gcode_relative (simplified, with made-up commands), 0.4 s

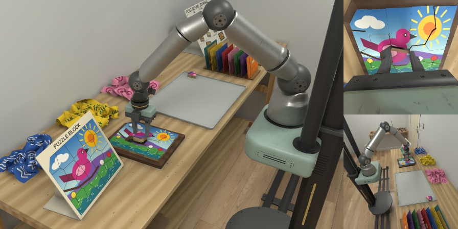R 521 284 858, 0 0 -100, -99 -12 0, 42. Base. Camera -132 1209 1651, 41 -74 -53, -87 -49 1

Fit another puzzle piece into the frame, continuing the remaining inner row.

G91 G1 X0.5 Y0.7 Z-1.4 A0.0 B0.0 C0.0 S38.3
